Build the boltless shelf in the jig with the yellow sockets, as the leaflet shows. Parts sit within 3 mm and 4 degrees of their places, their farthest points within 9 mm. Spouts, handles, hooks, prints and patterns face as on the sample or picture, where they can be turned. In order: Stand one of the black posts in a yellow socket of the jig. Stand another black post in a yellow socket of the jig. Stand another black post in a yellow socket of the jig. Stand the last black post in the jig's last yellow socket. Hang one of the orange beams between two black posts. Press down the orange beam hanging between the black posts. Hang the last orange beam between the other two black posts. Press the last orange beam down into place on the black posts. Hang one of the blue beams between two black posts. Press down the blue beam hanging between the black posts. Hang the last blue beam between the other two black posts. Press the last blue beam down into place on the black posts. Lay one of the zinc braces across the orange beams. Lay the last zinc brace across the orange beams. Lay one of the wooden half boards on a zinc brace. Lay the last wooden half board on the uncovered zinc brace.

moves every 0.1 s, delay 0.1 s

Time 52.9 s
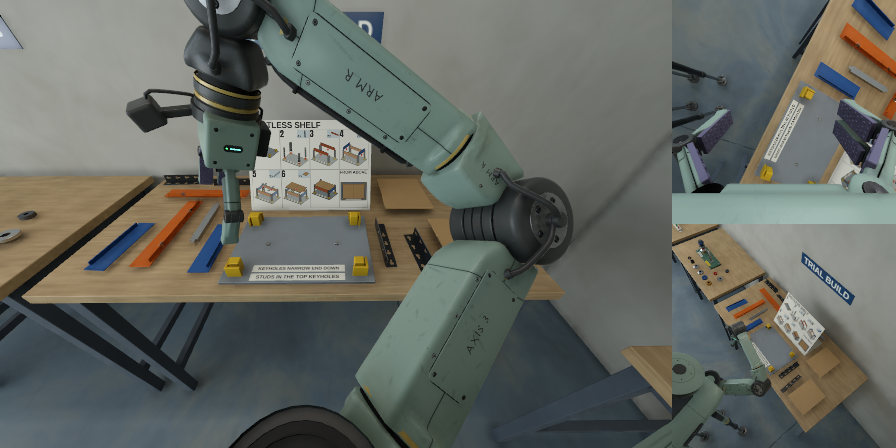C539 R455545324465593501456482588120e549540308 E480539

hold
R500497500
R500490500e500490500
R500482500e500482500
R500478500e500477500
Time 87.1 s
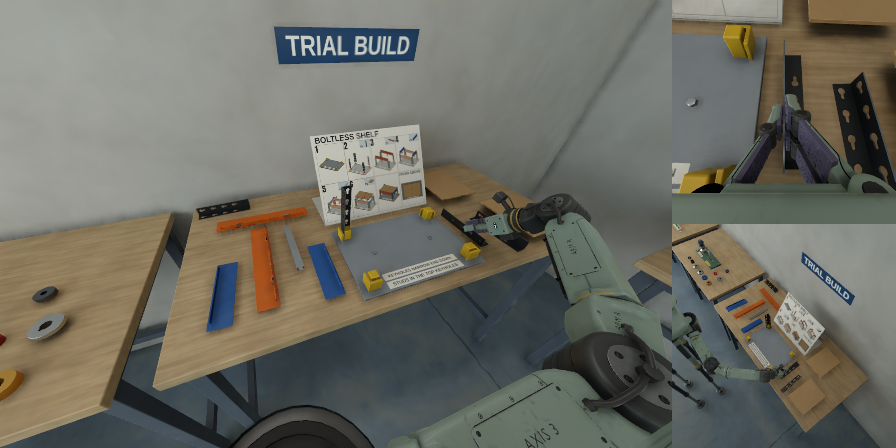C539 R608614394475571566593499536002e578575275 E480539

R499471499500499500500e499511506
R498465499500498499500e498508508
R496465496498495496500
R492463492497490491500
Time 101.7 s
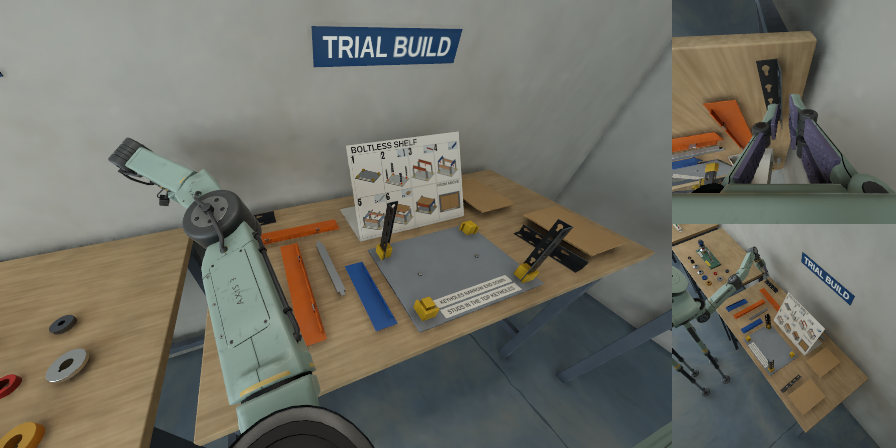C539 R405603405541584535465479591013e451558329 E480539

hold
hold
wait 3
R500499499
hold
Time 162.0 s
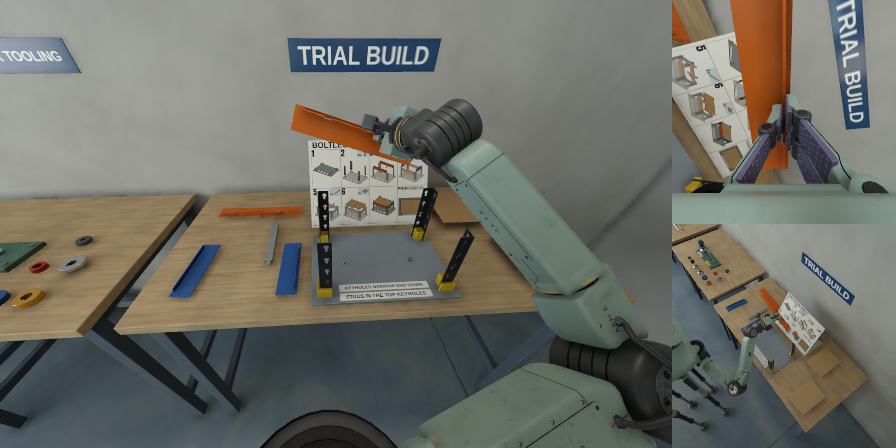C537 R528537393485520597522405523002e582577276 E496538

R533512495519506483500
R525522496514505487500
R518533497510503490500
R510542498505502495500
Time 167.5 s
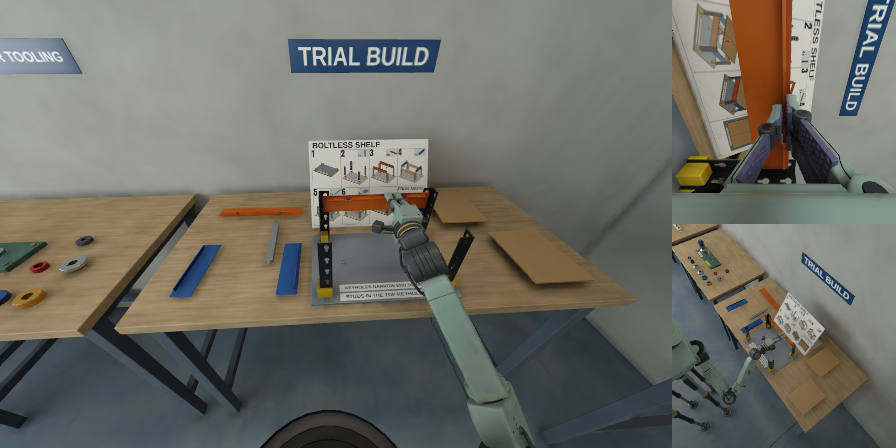C537 R540581394495499600500400499002e569630261 E496538

R501501498499500501500
hold
hold
R501500498499500500510
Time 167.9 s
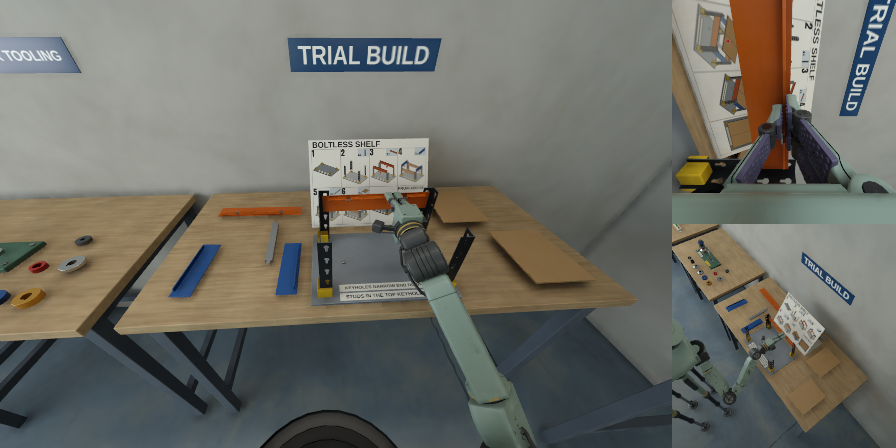C537 R540581394495500600499400500002e569630261 E496538

R501499498499500500508
hold
hold
hold
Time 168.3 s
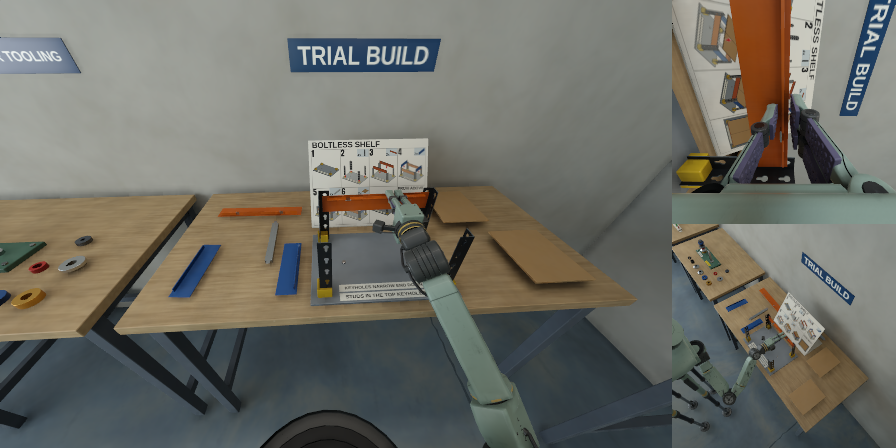C537 R540581393495501600499400501016e570629260 E496538

hold
hold
hold
R500500498
R500500495
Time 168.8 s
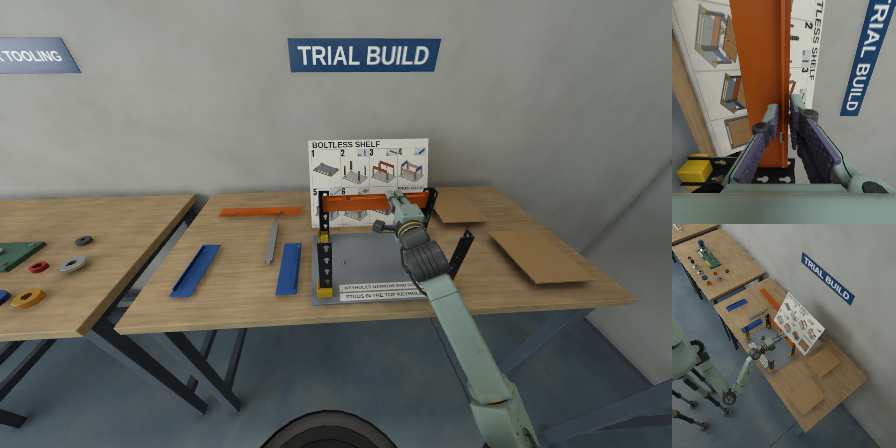C537 R540581393495501600499400501014e570629260 E496538

R500500491
R501500489
R501499489
R500498491
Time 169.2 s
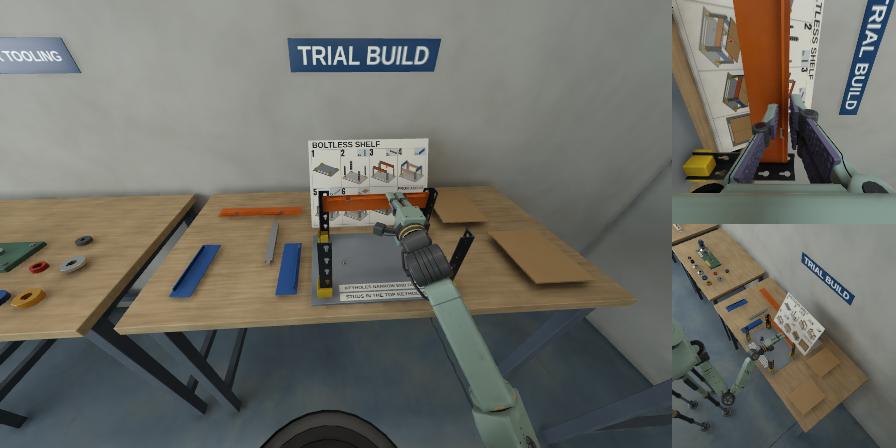C537 R540581390495501600500400501014e570630258 E496538

R500494494
R500488497
R500479499
R500472500
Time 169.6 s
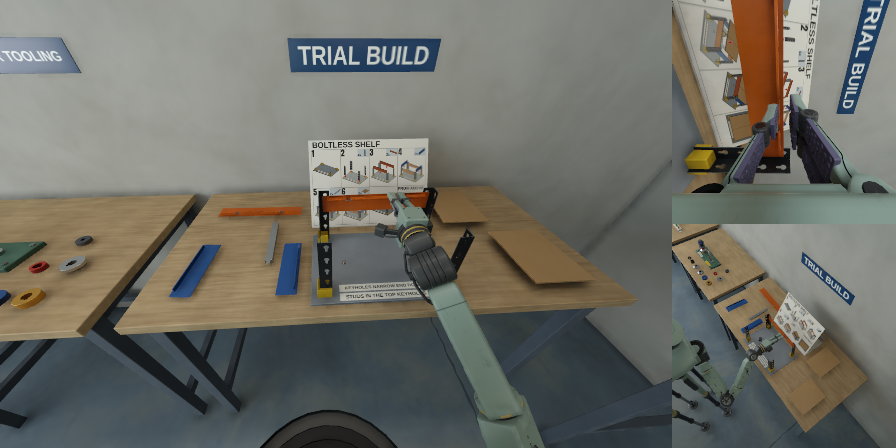C537 R540578387495501600499400501014e571628256 E496538

R500469500e514475511
R500471500e513475509
R500477500
R500484500
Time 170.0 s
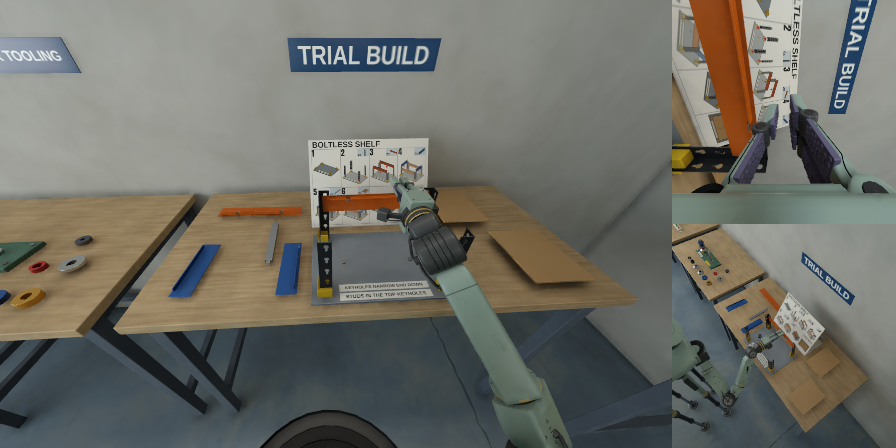C537 R540565387495501600499400501014e577617261 E496538

R500492500
hold
hold
hold
hold
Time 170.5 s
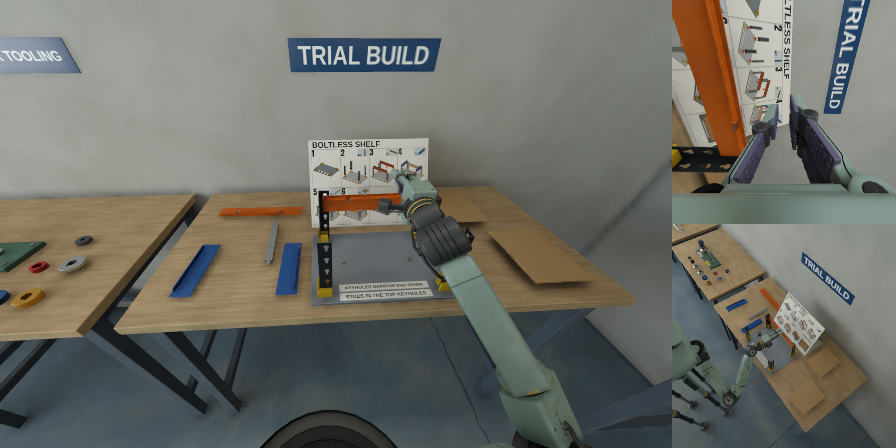C537 R540562387495501600499400501014e577615262 E496538

hold
R500501500
hold
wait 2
R502493497500500500486
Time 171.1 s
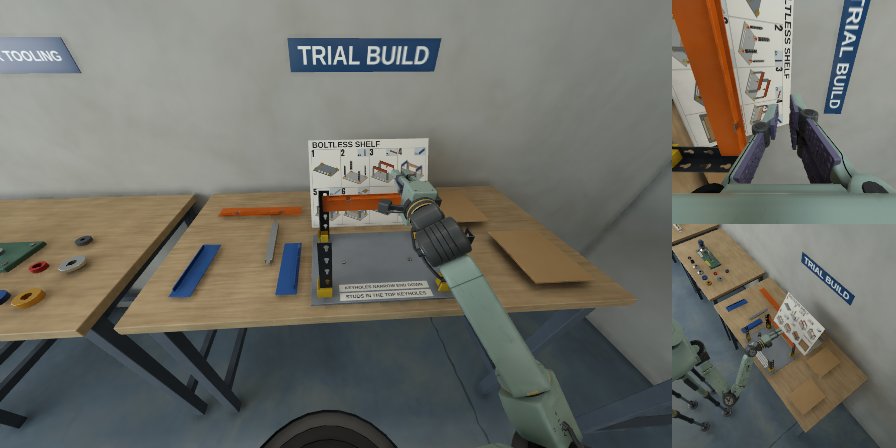C537 R540562387495501600499400501014e577616262 E496538

R504485495
R508473491
R511463487499500501500
R514457484497501501500
